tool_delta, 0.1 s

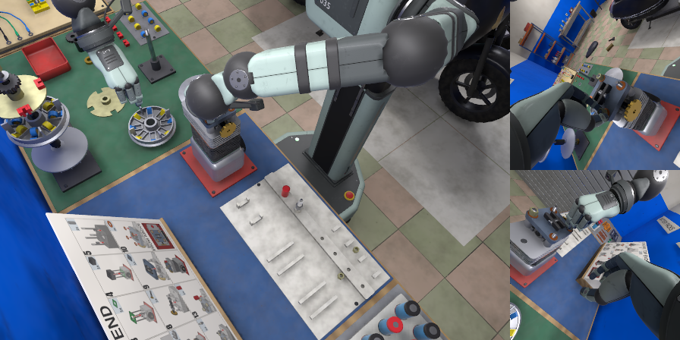R -226 586 489, 1 100 0, 60 0 -80, 11, tips 13 23 104, 13 56 106, 5 37 63, -8 34 56. L -77 619 468, 0 100 0, 34 0 -94, 2, tips 15 -29 104, 13 -50 105, 5 -38 53, -8 -36 47. Base. Camera 880, 3 88 48, 100 -4 0

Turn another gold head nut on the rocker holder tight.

R500499500500500500499t500500500i500501500m500500500r500500500 L501499501500500553498t499490497i502511497m500500500r500500500 B500500500
